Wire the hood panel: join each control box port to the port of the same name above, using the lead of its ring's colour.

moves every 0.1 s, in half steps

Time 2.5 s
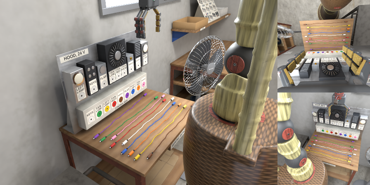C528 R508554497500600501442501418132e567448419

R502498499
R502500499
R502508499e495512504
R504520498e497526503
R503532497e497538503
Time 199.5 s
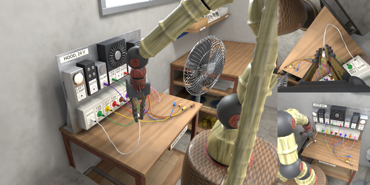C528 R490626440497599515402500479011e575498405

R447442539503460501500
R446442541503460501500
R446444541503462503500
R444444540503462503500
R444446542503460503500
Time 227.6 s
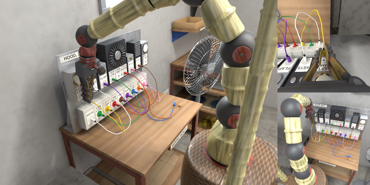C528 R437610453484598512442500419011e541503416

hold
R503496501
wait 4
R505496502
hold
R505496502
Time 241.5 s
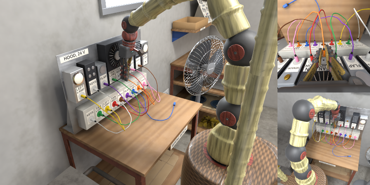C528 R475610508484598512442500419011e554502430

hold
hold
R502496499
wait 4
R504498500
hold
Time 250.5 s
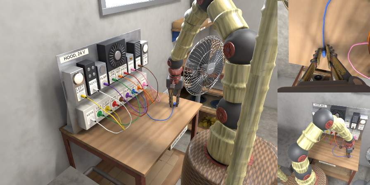C528 R544663522503599512404499527019e563514451

hold
R501502497500500500481
hold
hold
R503502497501500497500
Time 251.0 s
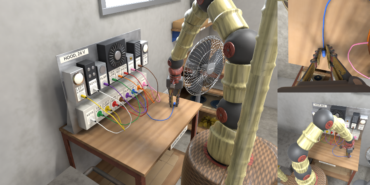C528 R544663522502599511404499527019e563514452

hold
hold
hold
hold
hold
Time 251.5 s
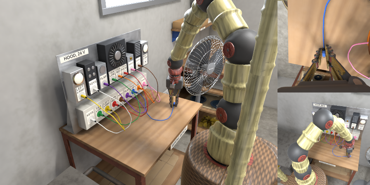C528 R544664522503599512404499527012e563514452

hold
hold
hold
R502482495
R501464493500498500500
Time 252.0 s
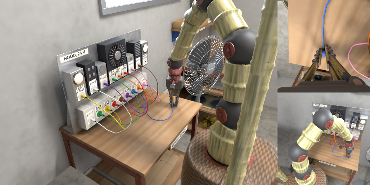C528 R544663522503599511404500527011e563513451

R500442485500492500500
R500432470500486500500
R500424456502476499500
R503422448502468499500
R506420460502462499500
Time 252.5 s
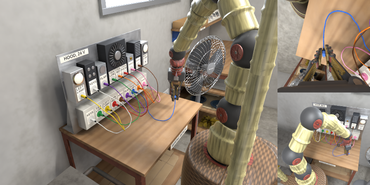C528 R544646514501599514401500511011e569504434

R508418479500462500500
R502422505500462500500
R496426530503462501500
R485432550503462501500
R479436562503462501500
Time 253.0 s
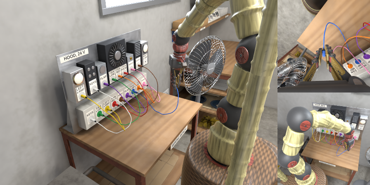C528 R544627517496599515403500476011e573500424

R475440572503462501500
R473440573503462501500
R470440575503462501500
R470442575503462503500
R467446574503462503500
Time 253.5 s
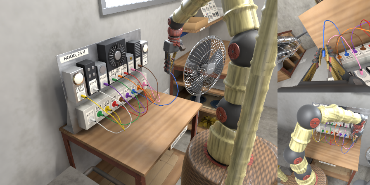C528 R536612536490599514417500445011e570501435

R466452572503462503500
R460466568503464503500
R455480562503466503500
R447502554503472503500
R442516548503480503500
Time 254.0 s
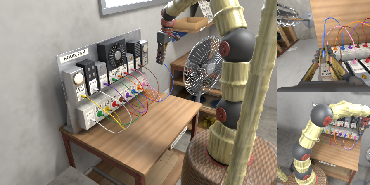C528 R525606554485598511438499422011e565506450

R448522536503490501500
R459514527
R472506517503500501500
R483500510
R491498504
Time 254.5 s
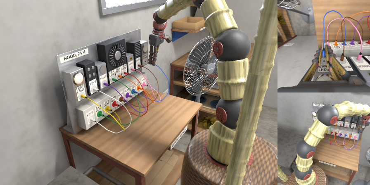C528 R515610561484598511442500419011e560511458

R493496503
R496496502
R497498499
R499496498
hold
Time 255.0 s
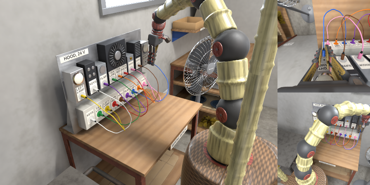C528 R514610562484598512442500419012e559512459

hold
hold
R496498500
R491498504
R489498505
R489496505
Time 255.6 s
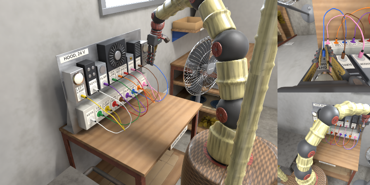C528 R512610563484598511442500419012e558513461

R491494504
R493494503
R491494504
R487492506
R484492509503500503500
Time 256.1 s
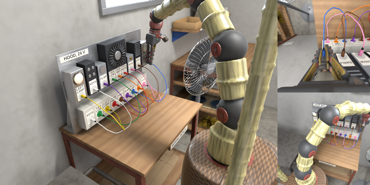C528 R510609565484598511442500419011e557514462

R484490509504500505500
R482490513505500506500
R480490513505500506500
hold
R483492510507502506500
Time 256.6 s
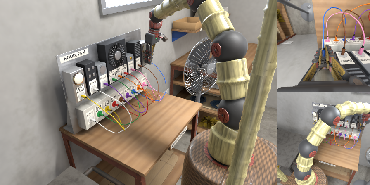C528 R509609566483598511442499418012e556515464

hold
hold
R495494502
R505496496504500505533
R506496493
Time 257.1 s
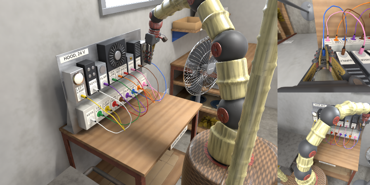C528 R509609566482598513442500418011e557514462

R504496494
hold
hold
hold
hold
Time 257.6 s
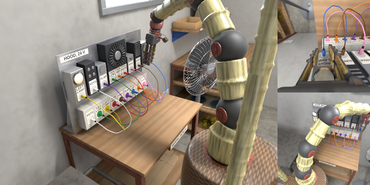C528 R509609565481597514442500418042e558513461

hold
R501496497
R506488493
R510476489
R523458479
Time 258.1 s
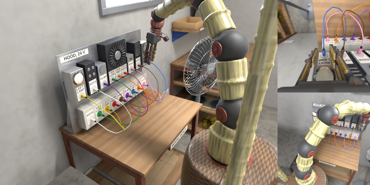C528 R511606564481597514442500418045e559512460

R536446468501500502500
R543440454505500506500
R540442443507500510500
R528442426511500515500
R516440414513500518500
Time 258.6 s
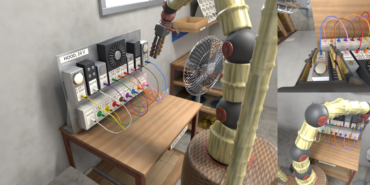C528 R520592550472594520442500419045e568502442

R510440404516500521500
R507438403516500521500
R507440403514500522500
R507442407513500520500
R506448416511500519500
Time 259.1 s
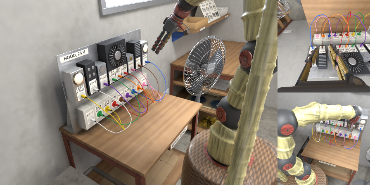C528 R522577526455583533442501419045e578496408

R504454430509500516500
R502468451504500509500
R502480471502498504500
R501490488
R503494497
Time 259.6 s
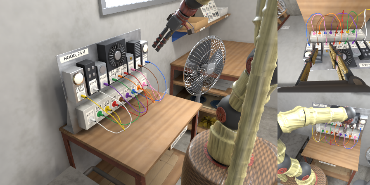C528 R522572516450579536442500419045e582496393

hold
hold
hold
hold
R504498500
hold
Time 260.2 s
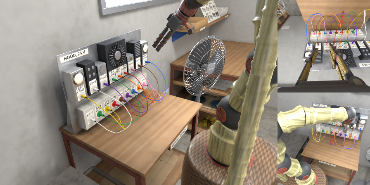C528 R522572516450579536442500418045e582496393

hold
hold
hold
hold
hold
